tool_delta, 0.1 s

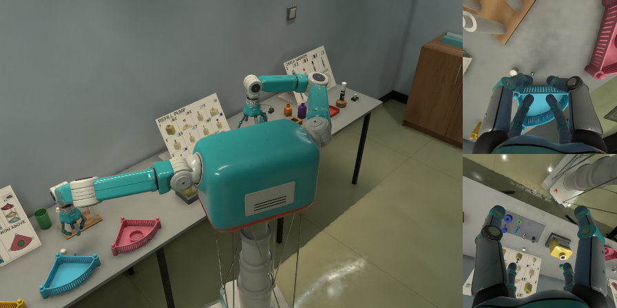R 66 1015 1563, -1 100 -1, -94 -1 -35, 126, tips 0 -73 123, 72 0 123, 0 72 123, -72 0 123. L -693 1263 1183, -1 100 0, 75 0 66, 34, tips 0 23 123, 24 0 124, 0 -24 123, -23 0 123. Base. Camera 1396, -2 60 80, 100 3 0

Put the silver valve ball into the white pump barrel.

R500501500500500500500r500500500 L498486523501500500499t500500500i500500500m500500500r500500500
